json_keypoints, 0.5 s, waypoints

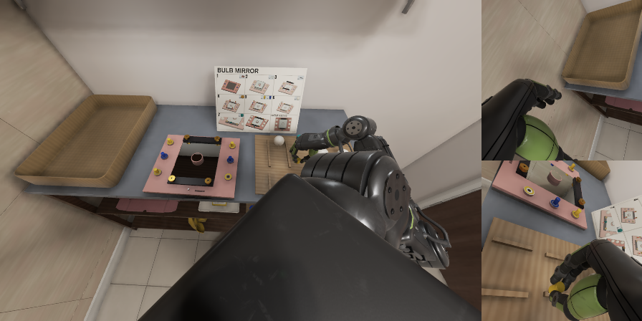R 173 -465 108, 0 0 -100, 94 35 0, 6, tips 16 36 124, 24 57 125, 6 57 125, -10 43 56, -22 42 51. L 440 273 451, 0 0 -100, -100 0 0, 96, tips 15 12 123, 21 -106 124, 4 -106 125, -13 -107 122, -28 -104 102. Base. Head -44 55. Camera 72 -50 619, 41 -40 -82, -69 -72 0
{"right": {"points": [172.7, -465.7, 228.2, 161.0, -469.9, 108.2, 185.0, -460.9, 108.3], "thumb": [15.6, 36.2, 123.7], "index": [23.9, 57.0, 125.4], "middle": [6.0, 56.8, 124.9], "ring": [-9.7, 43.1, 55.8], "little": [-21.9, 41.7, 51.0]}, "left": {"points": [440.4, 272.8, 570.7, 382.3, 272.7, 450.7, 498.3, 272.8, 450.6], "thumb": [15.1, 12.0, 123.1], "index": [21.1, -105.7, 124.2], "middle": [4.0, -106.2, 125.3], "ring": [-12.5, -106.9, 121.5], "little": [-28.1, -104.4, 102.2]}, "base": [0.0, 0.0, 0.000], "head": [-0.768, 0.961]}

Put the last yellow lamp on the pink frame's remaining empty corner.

{"right": {"points": [296.7, -315.9, 214.8, 289.6, -321.5, 94.7, 305.4, -309.2, 94.9], "thumb": [17.4, 51.2, 118.4], "index": [21.9, 48.4, 122.1], "middle": [5.7, 49.0, 121.2], "ring": [-10.2, 42.6, 55.9], "little": [-21.3, 40.9, 51.6]}, "left": {"points": [441.2, 273.0, 570.3, 383.1, 272.9, 450.3, 499.1, 273.0, 450.2]}, "head": [-0.765, 0.961]}
